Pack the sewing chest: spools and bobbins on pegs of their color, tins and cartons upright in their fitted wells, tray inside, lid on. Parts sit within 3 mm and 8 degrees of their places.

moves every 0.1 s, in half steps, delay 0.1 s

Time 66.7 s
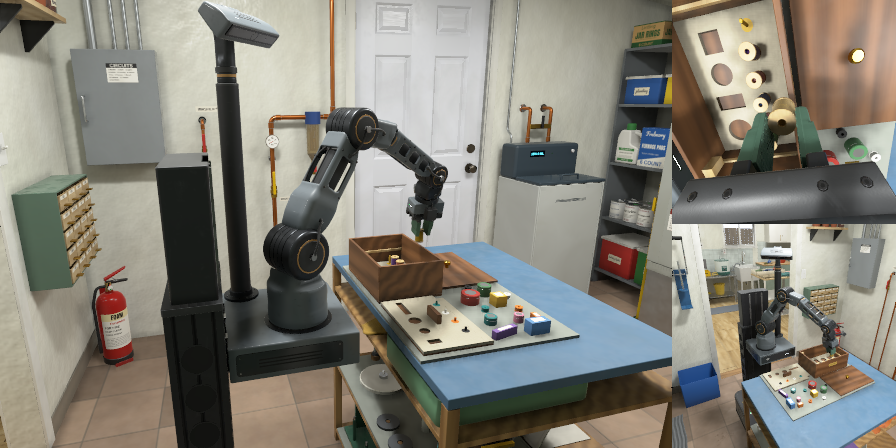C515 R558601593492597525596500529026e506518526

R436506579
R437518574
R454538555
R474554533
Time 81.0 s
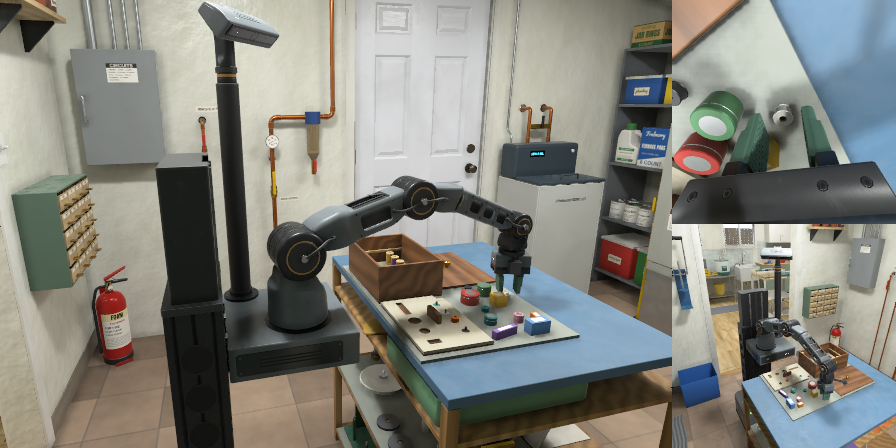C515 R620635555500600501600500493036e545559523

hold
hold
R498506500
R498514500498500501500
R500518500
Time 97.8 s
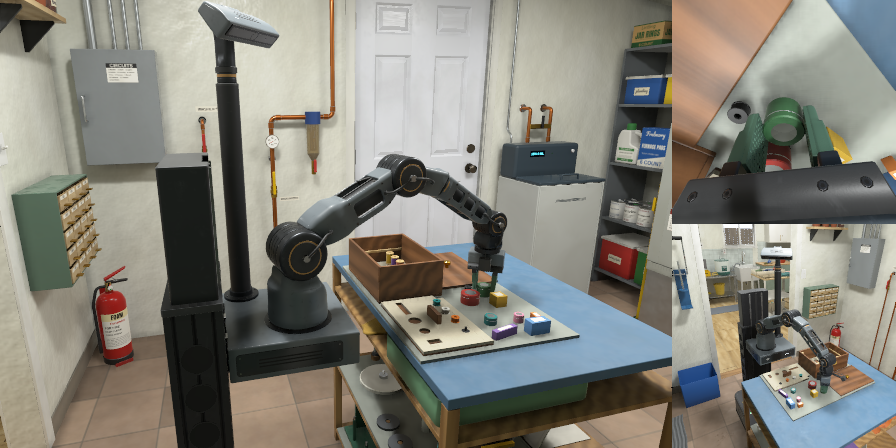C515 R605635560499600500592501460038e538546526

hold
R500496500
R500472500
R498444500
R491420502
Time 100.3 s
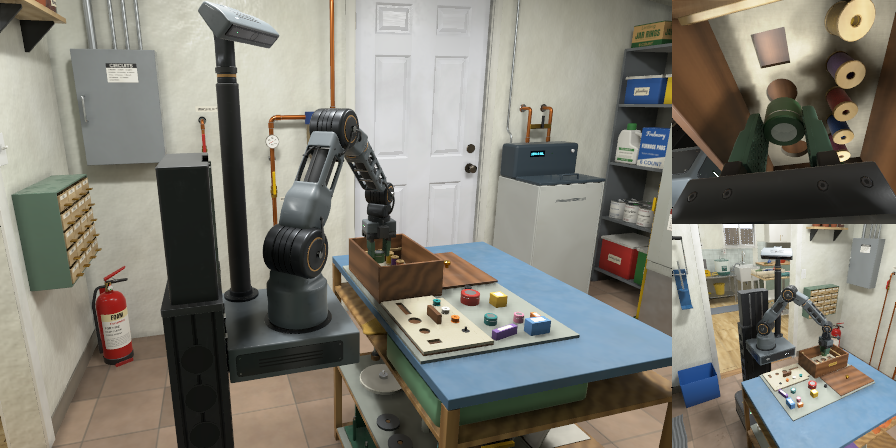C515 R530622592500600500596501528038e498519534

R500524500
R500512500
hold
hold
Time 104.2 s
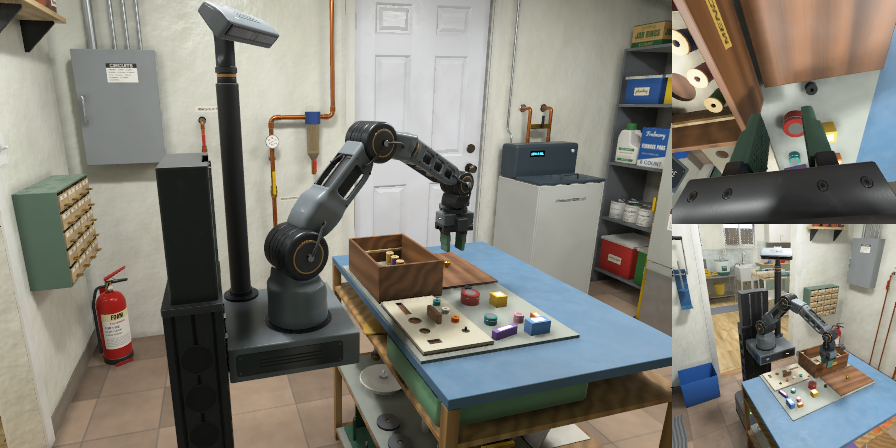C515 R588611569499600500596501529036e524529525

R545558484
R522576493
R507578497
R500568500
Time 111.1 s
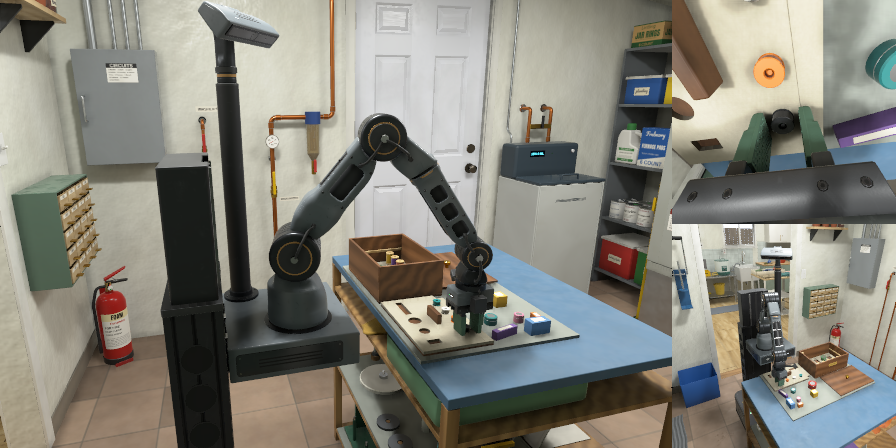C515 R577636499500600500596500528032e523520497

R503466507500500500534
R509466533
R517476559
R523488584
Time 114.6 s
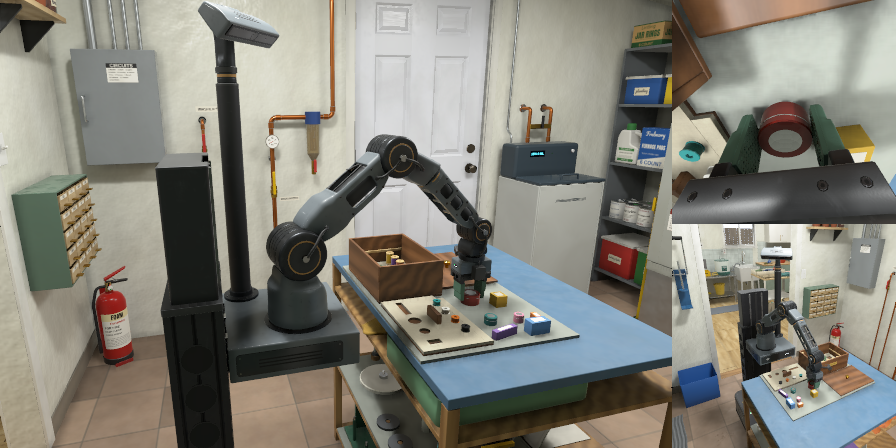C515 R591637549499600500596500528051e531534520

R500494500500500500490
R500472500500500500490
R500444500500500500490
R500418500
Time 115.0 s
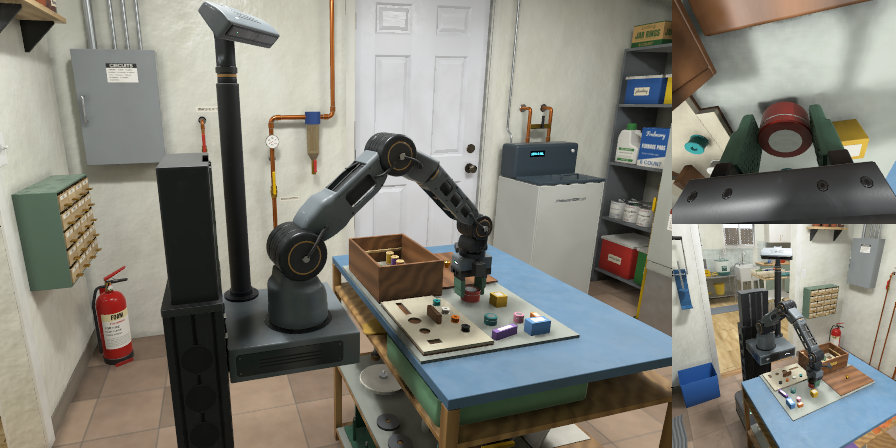C515 R591631549500600500596500528051e529531519

R498406500
R487406503
R471418508
R447436514
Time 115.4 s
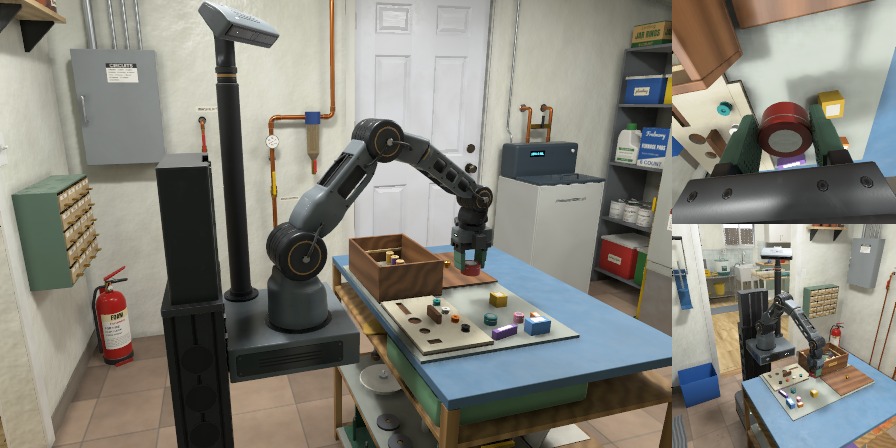C515 R588611550500600501596500528051e520522516

R427452522
R412468526
R403482526
R401494528
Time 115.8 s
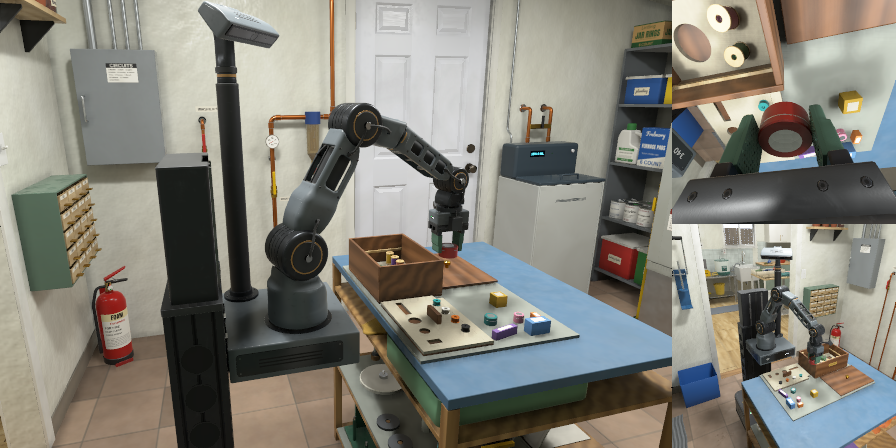C515 R569603555500600500596500528051e506513514

R401502528
R401510528
R405520527
R418536524
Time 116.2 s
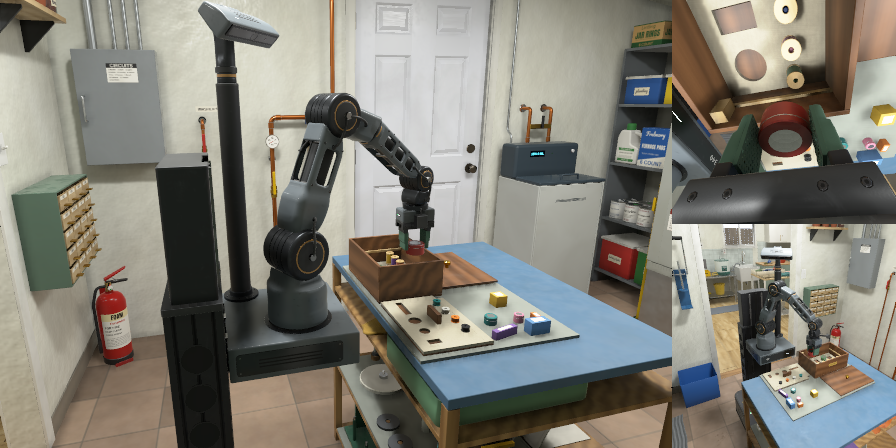C515 R548605562500600500596500528051e495509513

R436552520
R460570511
R483582504
R496578501
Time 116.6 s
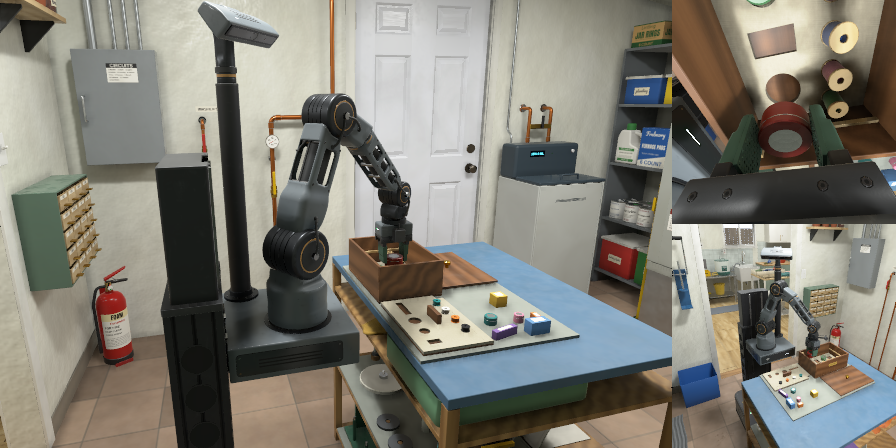C515 R538617564499600500596501528051e495510516

R500562500
R500542500
R500524500
R500512500
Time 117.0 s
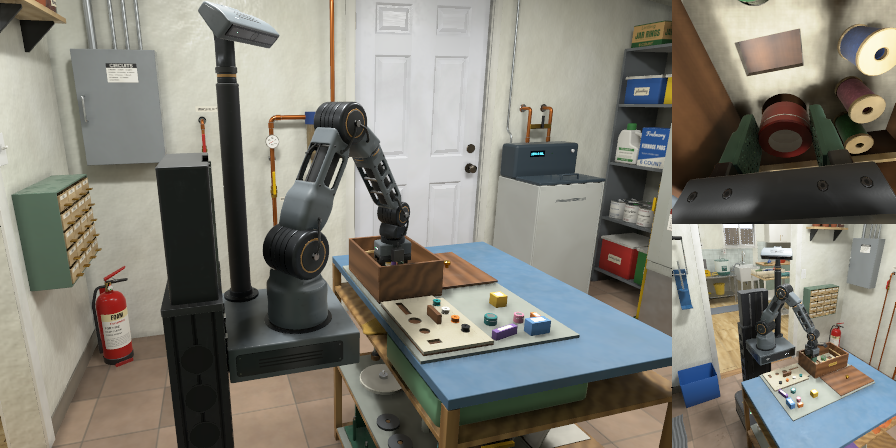C515 R538630565499600500596501528051e502515523

hold
hold
R500500500
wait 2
R500502500
R500506500
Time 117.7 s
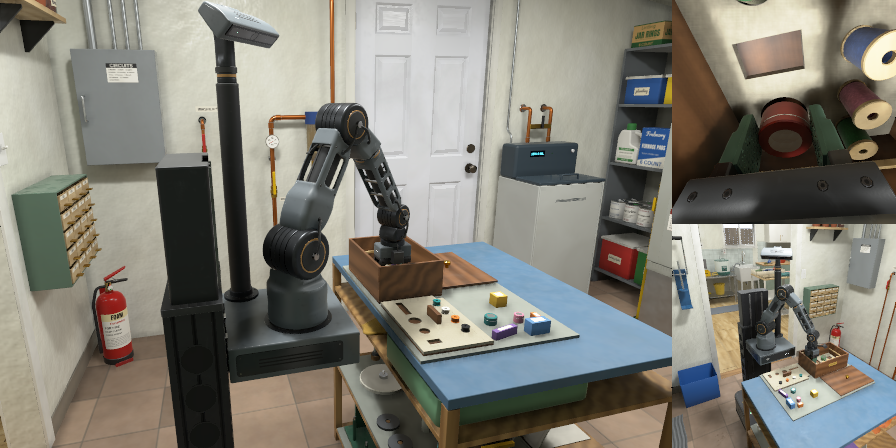C515 R538631565499600500596501528051e502515524

R500510500
R500512500
R498514500
R498512500
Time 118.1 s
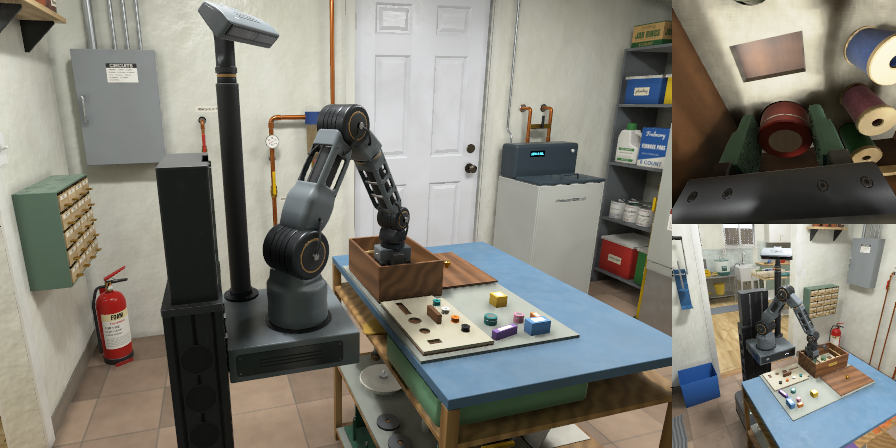C515 R538633565499600500596501528051e503516525

R500506500
hold
hold
R500500500
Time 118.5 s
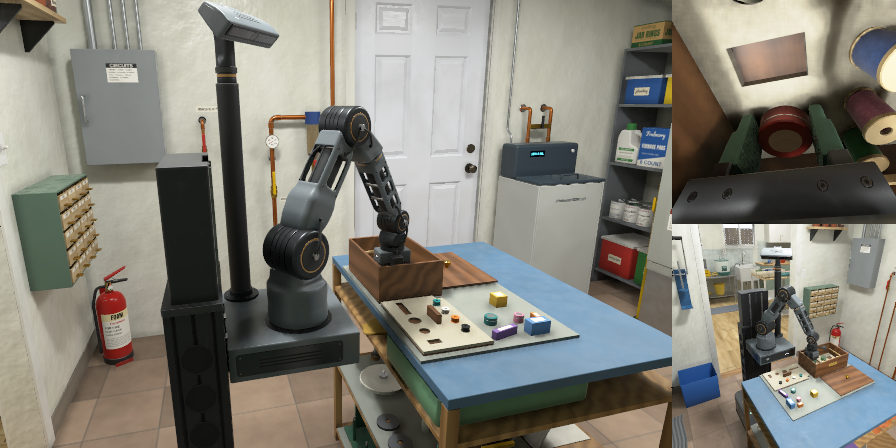C515 R538635565499600500596501528051e504517526

R500500500500500498511
hold
hold
hold
hold
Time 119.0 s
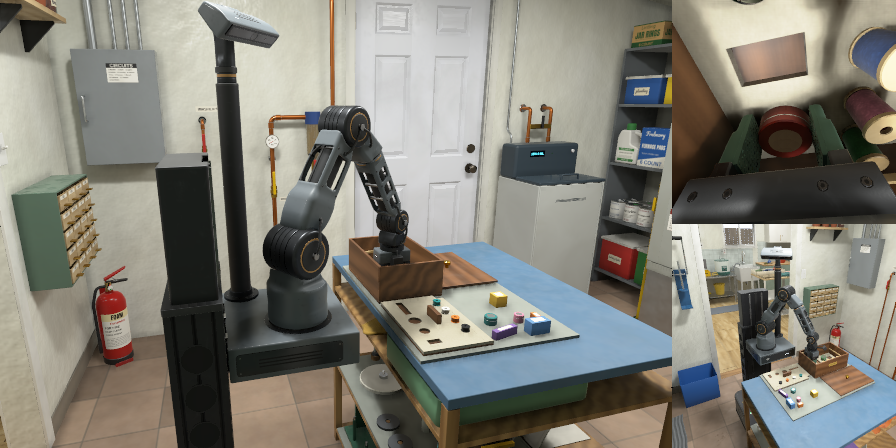C515 R538635565500600500596500528053e504517526

hold
R500496500
R500470500
R500442500
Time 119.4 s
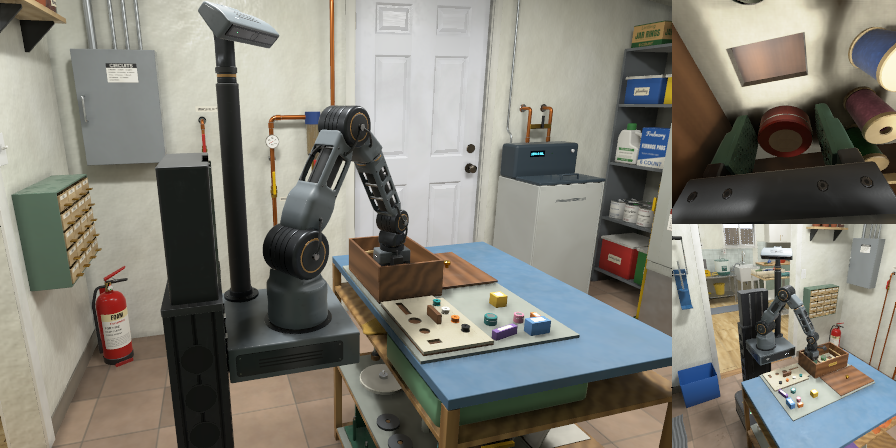C515 R538634565500600500596500528062e502516524

R500420498
R505410495500500502506
R522420485
R542438471
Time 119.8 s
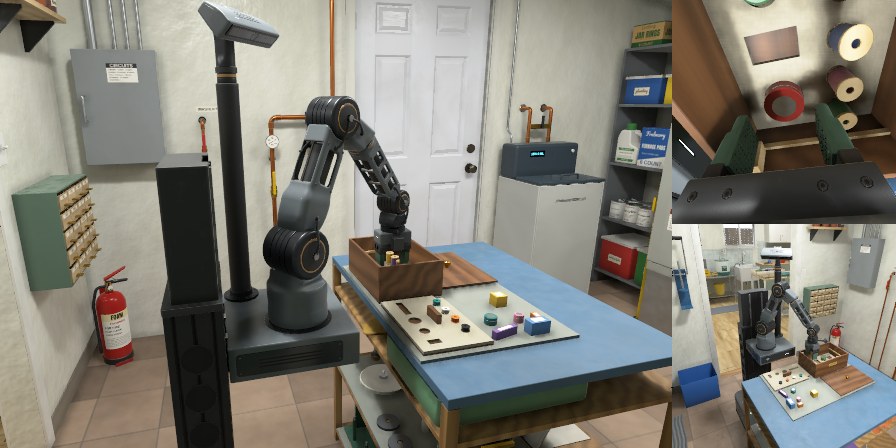C515 R539616564500600501596500528062e495510515

R564462456
R579482443
R589498439
R589508437
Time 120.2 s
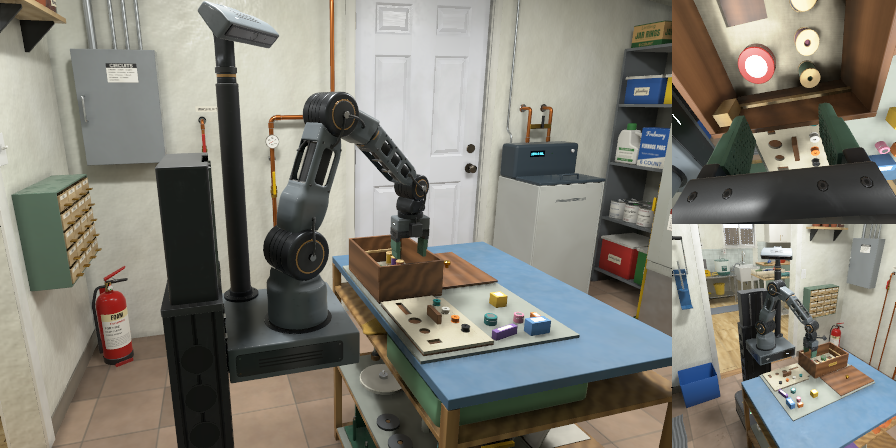C515 R554608553499600501596500528068e499510511

R589514437
R589516437
R589518437
R587518438
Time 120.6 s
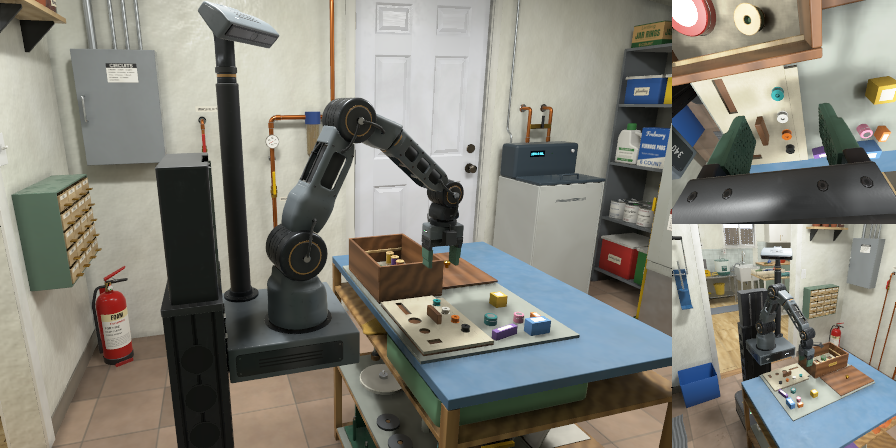C515 R573611539499600501596501528068e511514509

R587518438
R589518437
R589520437
R589520439
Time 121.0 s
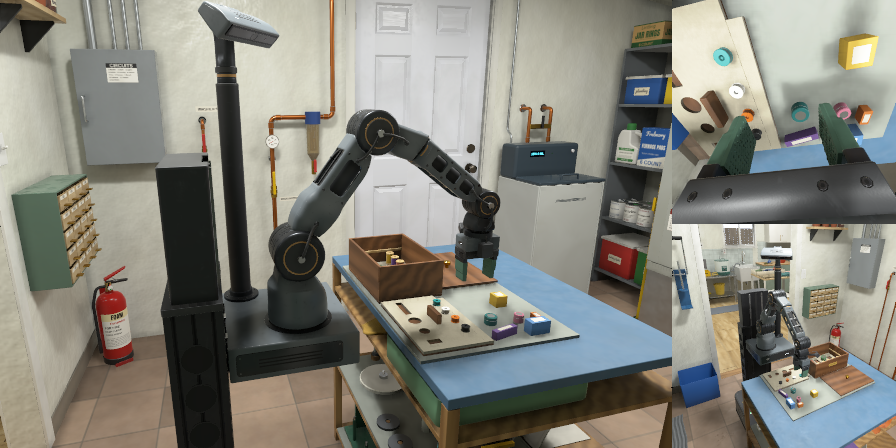C515 R590614527499600501596501528068e521520507

R589518439
R589518439
R584524442
R574532448
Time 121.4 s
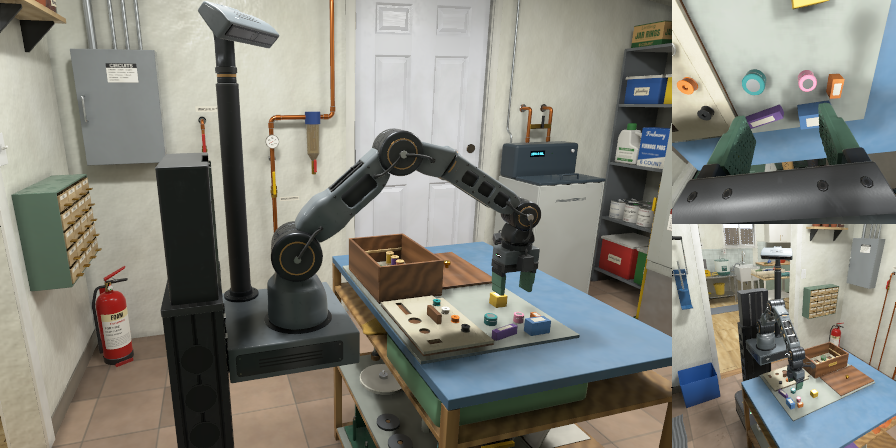C515 R610618513499600501596501528068e534531502

R549540466
R524544485
R509538496
R502526499
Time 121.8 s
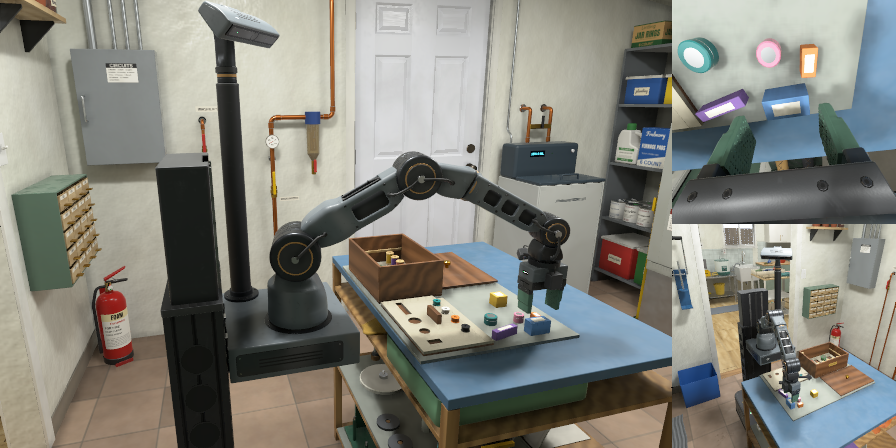C515 R621626505499600501596501528068e543542499

R500514500
R500508500
R500504500500500498500
hold
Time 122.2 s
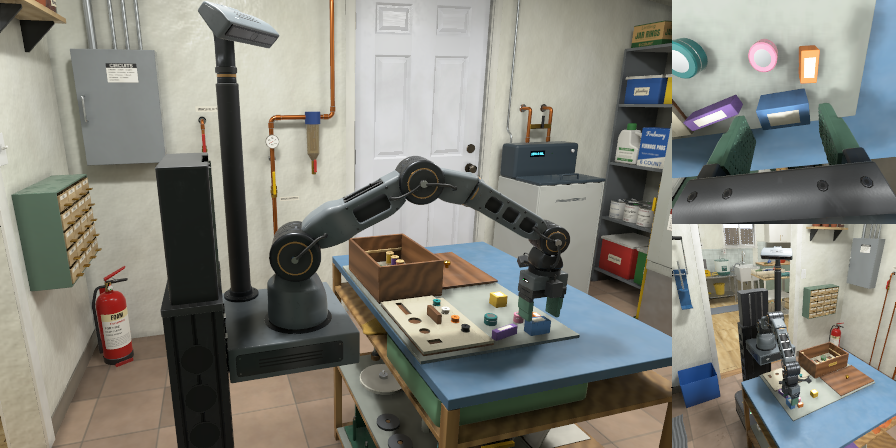C515 R621630505500600501596500528068e544544499

hold
hold
R500508500500502502500
R500514500
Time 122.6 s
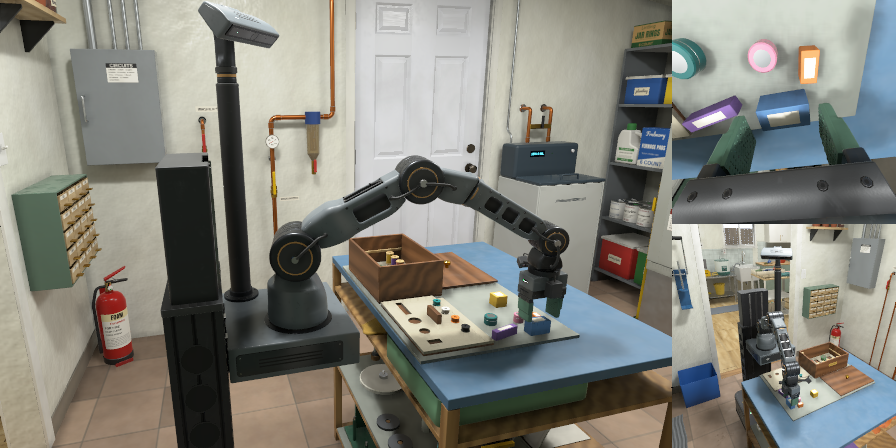C515 R621630505500600501596500528068e544544499

R500522502
R500524502
R500520500
R500512498
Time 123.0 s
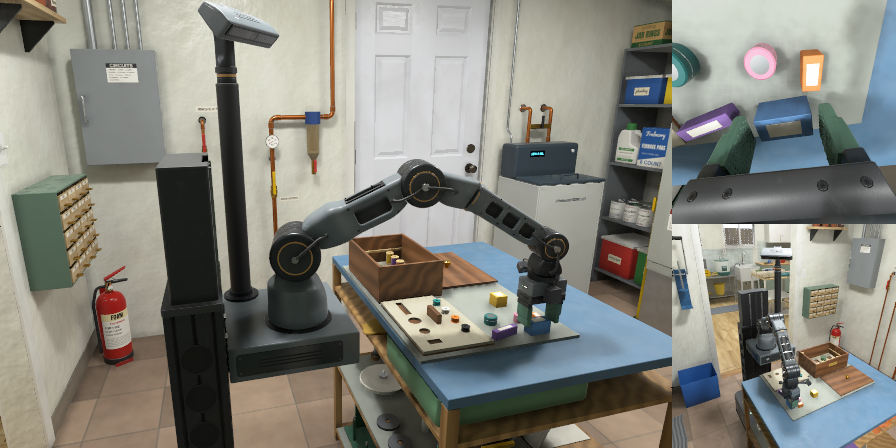C515 R621635505499600501596500527068e545547499

hold
R500500500
R500500500500500500460
R500500500500500500460
R500500500500500500460
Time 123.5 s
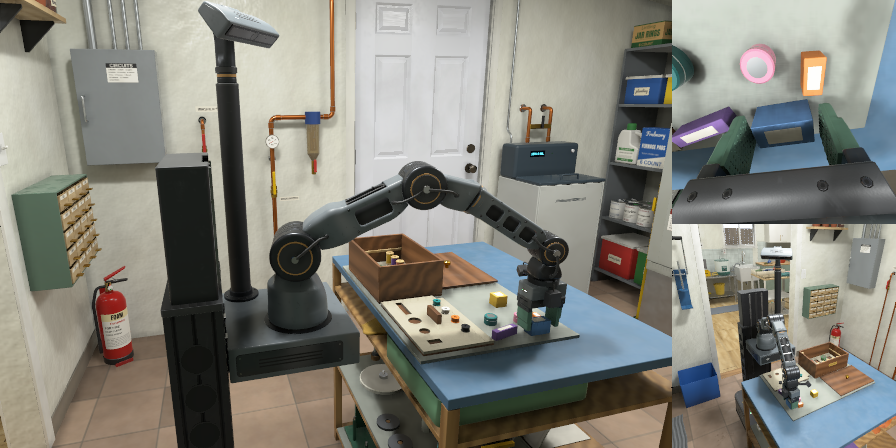C515 R621636505500600501596500527068e545547499

hold
R500500500500500500460
R500500500500500500460
R500500500500500500490
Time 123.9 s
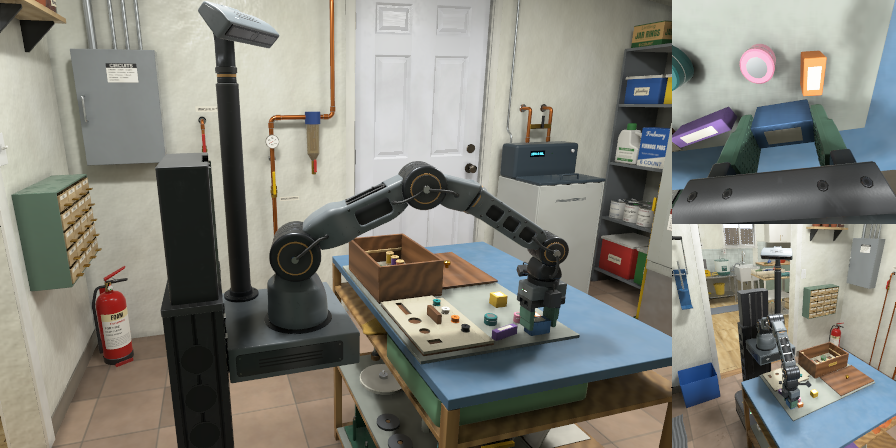C515 R621636505500600501596500527053e545547499

R500500500500500500490
R500496500500500500490
R500474502
R497448503
R488432509
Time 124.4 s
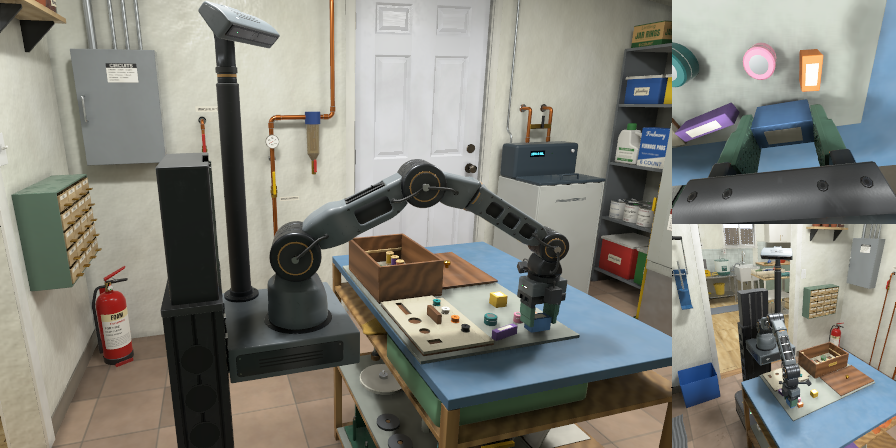C515 R621632505500600501596500527053e545546499

R477428519
R462432532
R449440543
R438452553
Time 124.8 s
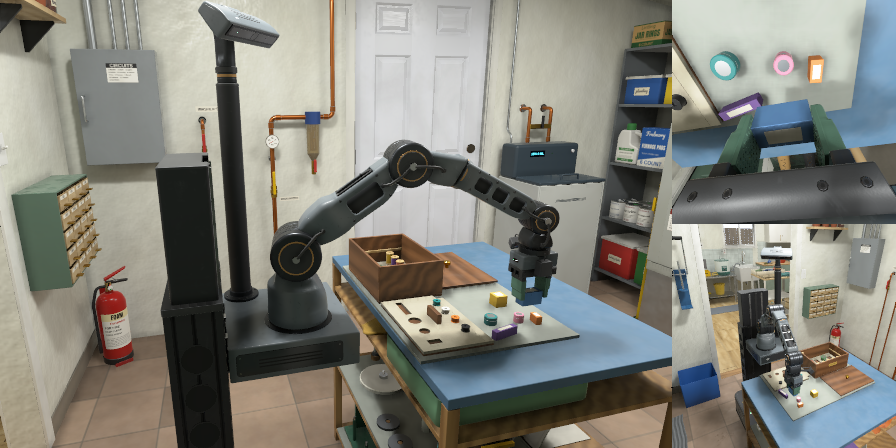C515 R613615512500600501596500527053e535532502

R431462558
R426470561
R423476564
R423482566
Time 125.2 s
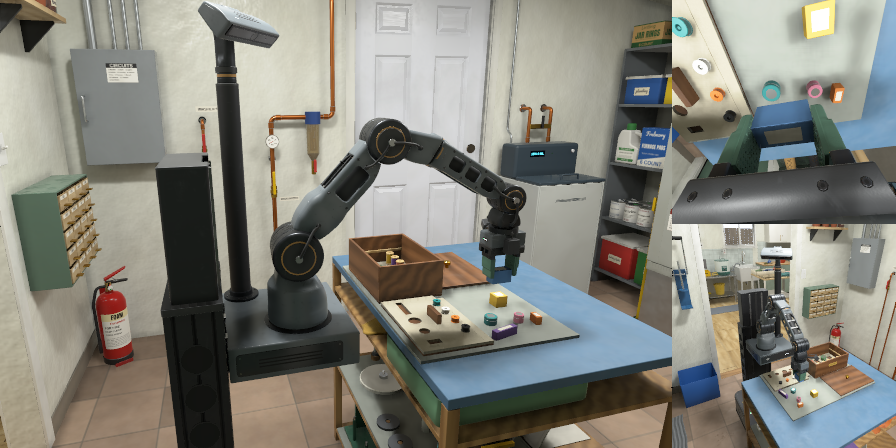C515 R599609524500600500596500527053e526523505

R423488566
R421490566
R421492566
R423494566
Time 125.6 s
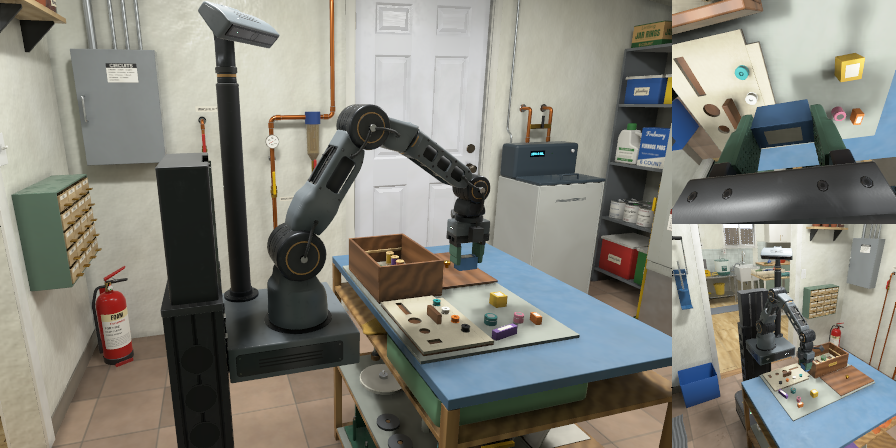C515 R579606540500600500596500527053e511515510

R423494566
R423494566
R423498566
R423504566
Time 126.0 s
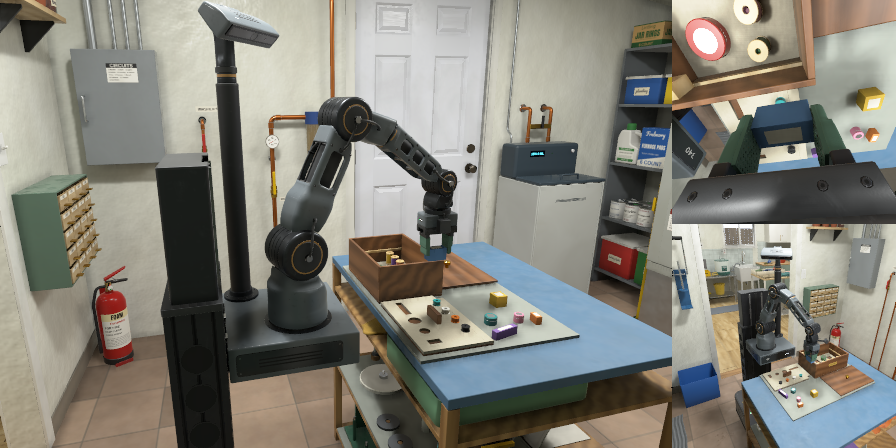C515 R562605555500600500596500527053e502511513

R423508566
R423514566
R425522564
R431534558
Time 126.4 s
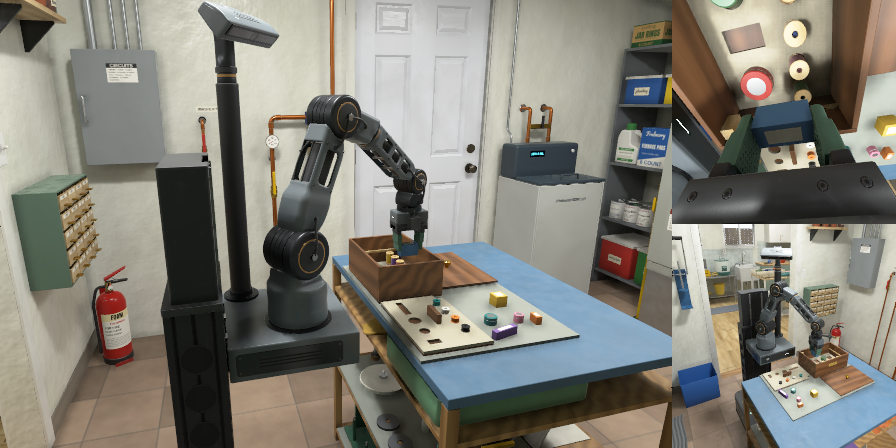C515 R547607567500600500596500527053e498511516

R440544552
R454556538
R469564528
R482564516
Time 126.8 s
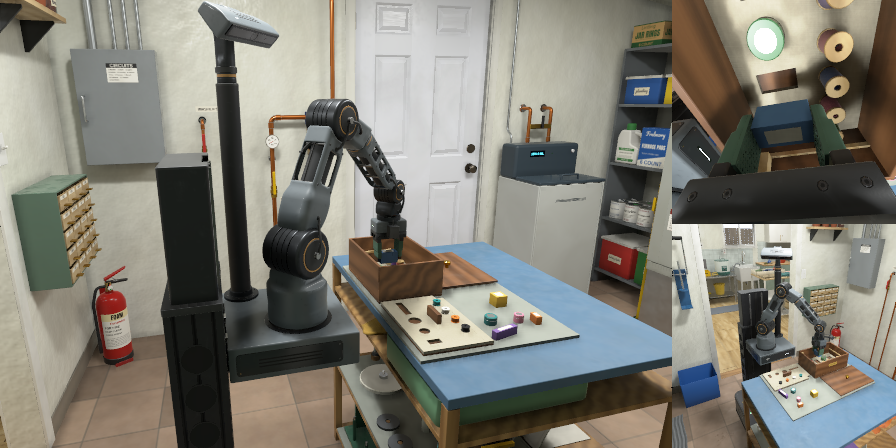C515 R535618577500600500596501527053e497513523

R492558508
R498540501
R500524500
R500512500
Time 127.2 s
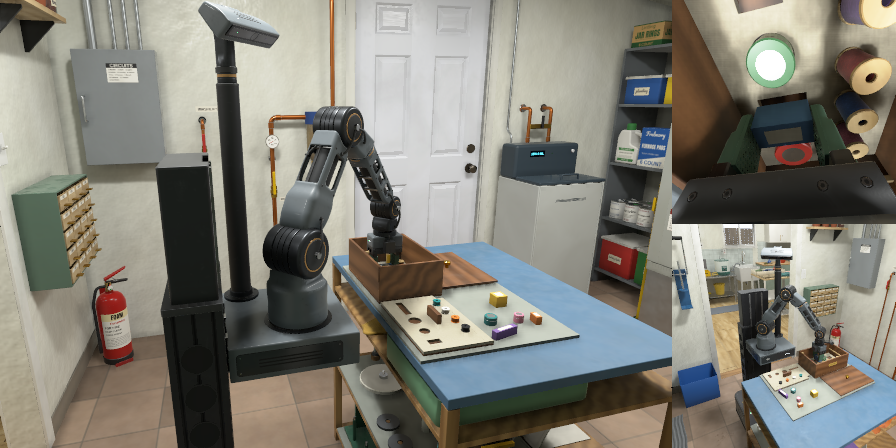C515 R534629579499600500596501527053e501518530

R500506500
hold
hold
R500502498498498500500
R500506498
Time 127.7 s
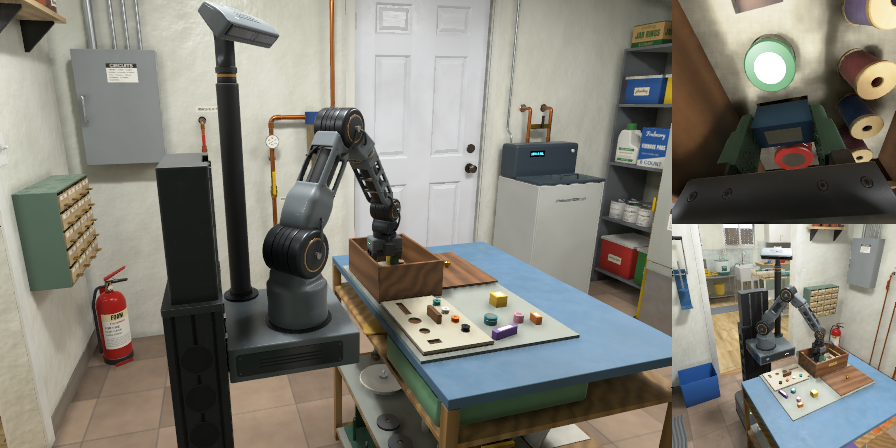C515 R534630579499600500596501527053e501518530

R500510500
R500512500
R500514500
R500512500
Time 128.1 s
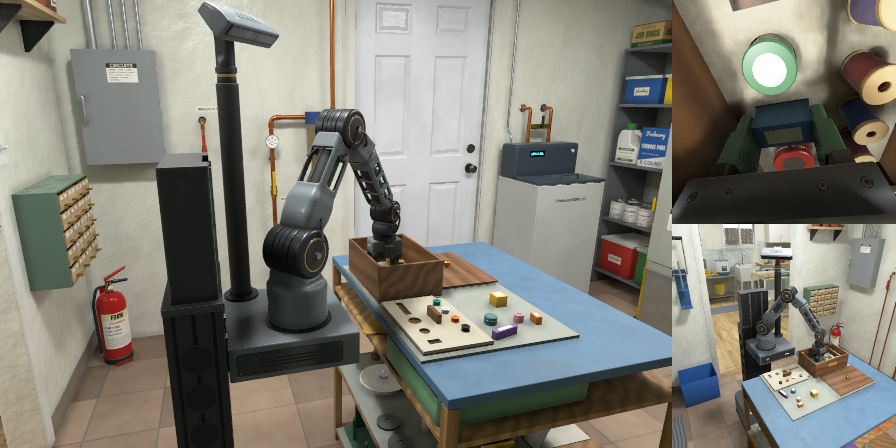C515 R534632579500600499596501528053e502519532

R500506500
hold
hold
R500500500500500500511
hold
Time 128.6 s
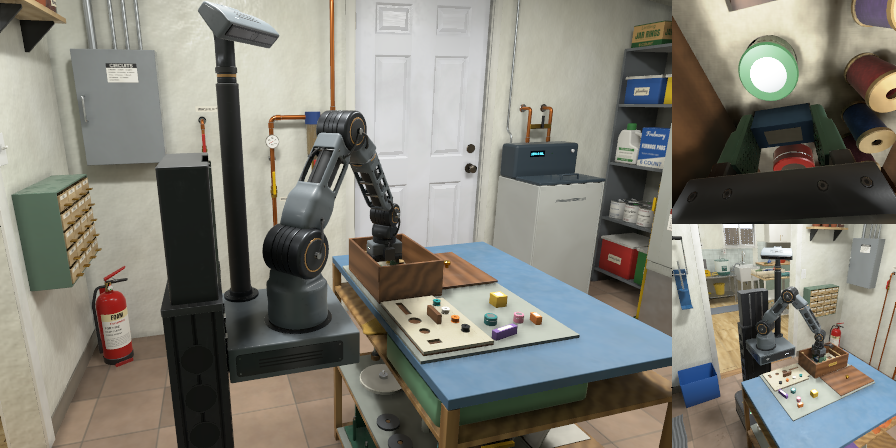C515 R534634579500600499596501528053e502520533

hold
hold
hold
hold
R502486499
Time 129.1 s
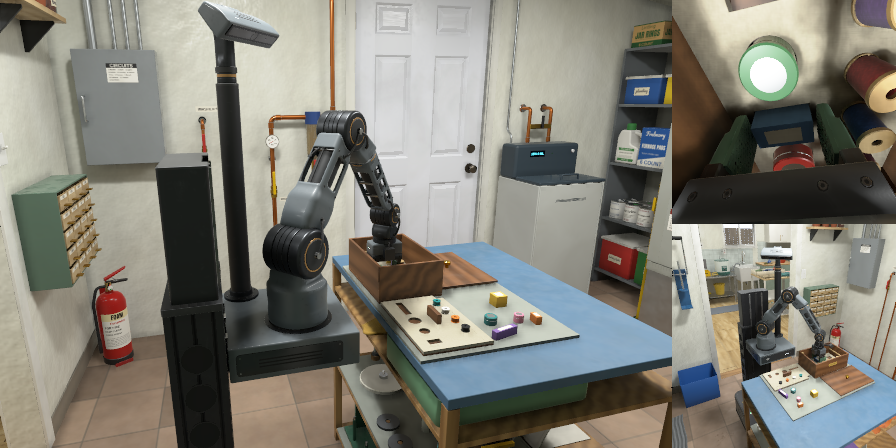C515 R534634579500600499596501528064e502520533

R502460499
R507440496502500500500
R519430490
R535432482504500501484
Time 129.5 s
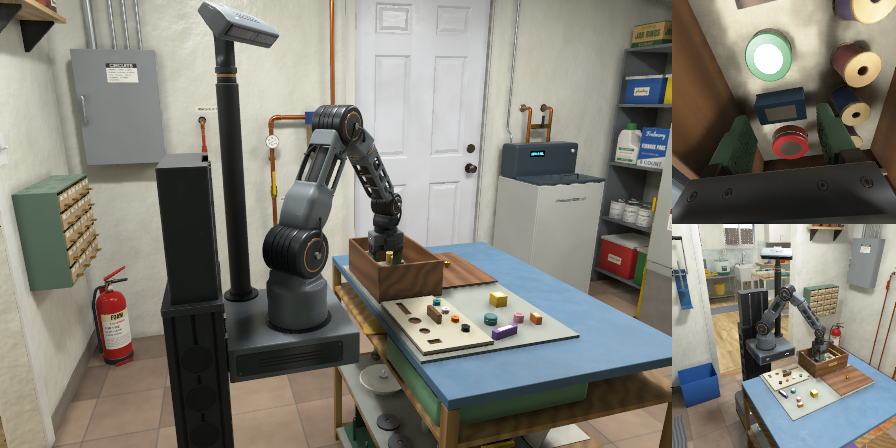C515 R535624578499600500596500528064e500516528

R554440474506500501500
R569450467506500501500
R581464462507500504500
R586476459507500504500
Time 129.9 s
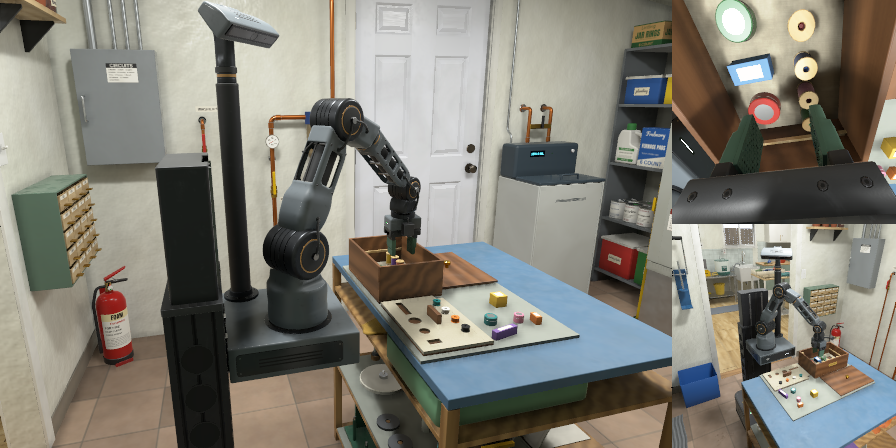C515 R550610571498600506596501528048e501513519

R589486455508500502500
R591492456508500502500
R591498456508500502500
R591502456508500502500
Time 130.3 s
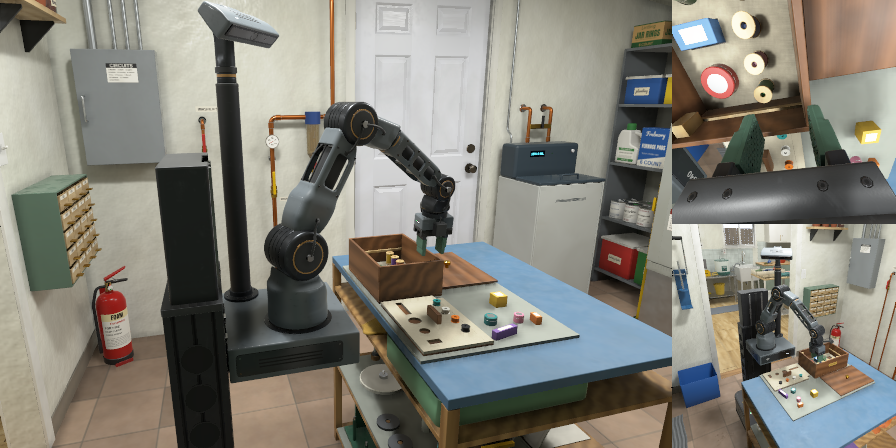C515 R570608561496599512596501528048e510516516

R591504456508502502500
R591506456508502500500
R588512457508500500500
R586520457508500502500
